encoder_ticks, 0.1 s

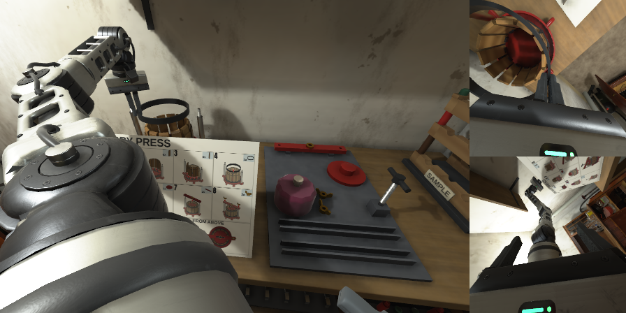R joints -11 11 -28 141 -90 72 65, 169 61 273, -25 96 11, -50 -3 -86, 110. L joints 93 102 -77 47 -103 101 -155, 143 766 238, -1 1 -100, -99 14 1, 5. Torso joints 478. Base. Head 57 38. Camera 87 73 524, 43 66 -61, 84 -54 0
1924,2173,1735,3648,1025,2865,2792,110,3109,3212,1176,2582,881,3202,289,5,478,0,0,2048,2699,2479

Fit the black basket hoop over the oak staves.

1922,2174,1736,3648,1027,2866,2790,110,3106,3228,1097,2599,945,3143,301,0,478,0,0,2048,2699,2479
